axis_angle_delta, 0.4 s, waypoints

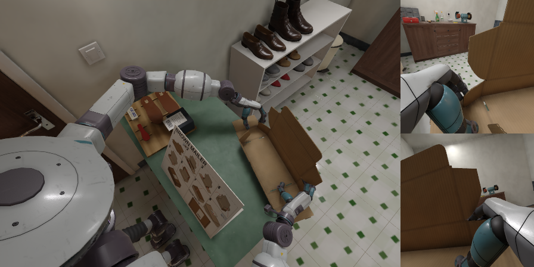R 745 -243 834, 62 57 -53, 78 -46 42, 69, tips 24 14 150, 30 103 155, 6 104 154. L 838 91 849, -18 -54 -82, -94 33 0, 60, tips 21 -18 153, 30 -99 154, 6 -98 154. Base. Camera 308 -216 1735, 26 44 -86, 79 -61 -7

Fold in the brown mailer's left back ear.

right position: 0.2 -0.1 -1.3; rotation: -0.92 -0.33 0.21 3.0; gripper: 7.9; thumb: -2.7 -1.0 -0.4; index: 0.1 -0.1 0.0; middle: 0.0 0.0 0.0
left position: -4.1 -3.0 -0.5; rotation: -0.14 0.83 -0.53 0.4; gripper: 7.0; thumb: 0.0 0.4 0.0; index: 0.1 -0.5 0.0; middle: 0.0 -0.4 0.0
base: 0.0 0.0 0.0
